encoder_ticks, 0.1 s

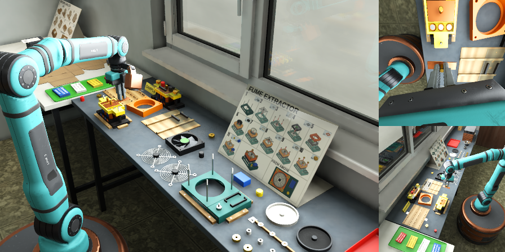R joints -49 -9 112 -1 76 110, 391 375 163, 0 -1 -100, 87 49 0, 10. Base. Camera 180 -1197 894, 27 83 -49, 95 -32 -2
1492,1950,3327,2041,2918,3299,10,0,0,2048

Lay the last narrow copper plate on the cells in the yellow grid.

1423,2002,3326,2046,2865,3343,0,0,0,2048
